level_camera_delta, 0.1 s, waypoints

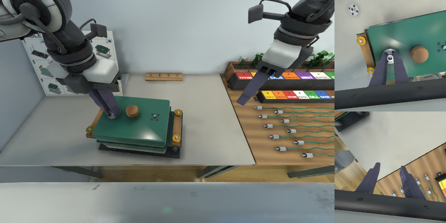R 249 278 259, 0 100 0, 64 0 77, 52. L -175 307 219, 0 100 0, 99 0 -15, 16. Base. Head 0 55. Camera 1292, 0 82 57, 100 0 0

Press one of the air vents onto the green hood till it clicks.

R500501501500499500500 L500517500500501500484 B499500500 E499500
